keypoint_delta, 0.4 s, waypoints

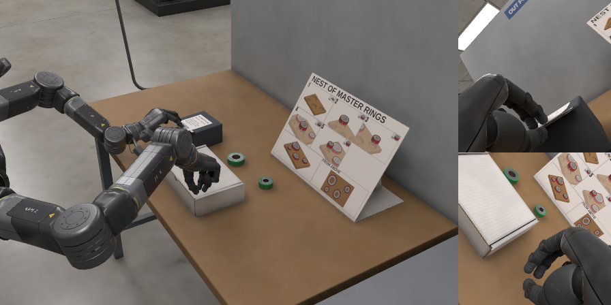R -80 825 1123, -1 100 -1, 60 1 80, 6, tips 16 39 122, 23 60 124, 6 61 123, -10 40 64, -21 39 58. L -174 899 1581, 69 53 49, -44 85 -30, 1, tips 16 -38 124, 24 -54 126, 6 -54 126, -10 -40 66, -21 -39 60. Base. Camera 981, 0 54 84, 100 0 0

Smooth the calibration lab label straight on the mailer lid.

R559500579498500487506500517t499490503i501505501m500504502r500500501l500500502 L469460481504496499500504497t502477491i497510495m499513493r500500495l501499496 B500500500
